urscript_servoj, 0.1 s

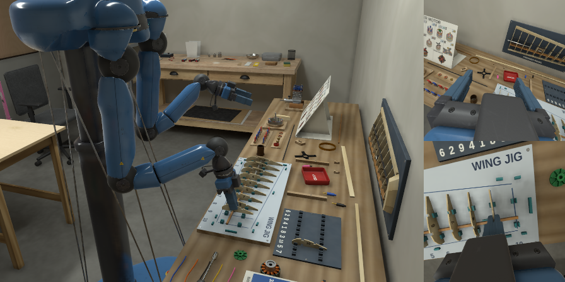R joints -18 -11 119 -8 -95 32, 402 -142 59, 25 -7 -97, -27 -96 0, 2. L joints 33 -15 144 34 -66 -28, 467 330 310, 94 0 -34, 0 -100 0, 94. Torso joints 732. Base. Camera 403 -1171 752, -7 92 -40, 100 6 -2
servoj([-0.3224, -0.1924, 2.0733, -0.1444, -1.6595, 0.5633]) # right
rq_move(248) # right
servoj([0.5744, -0.2660, 2.5137, 0.5937, -1.1567, -0.4820]) # left
rq_move(0) # left
set_torso([0.732])
set_base([0.000, 0.000, 0.0000])

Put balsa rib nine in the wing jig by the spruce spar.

servoj([-0.3214, -0.1910, 2.0650, -0.1442, -1.6525, 0.5634]) # right
rq_move(254) # right
set_base([0.000, 0.000, -0.0004])
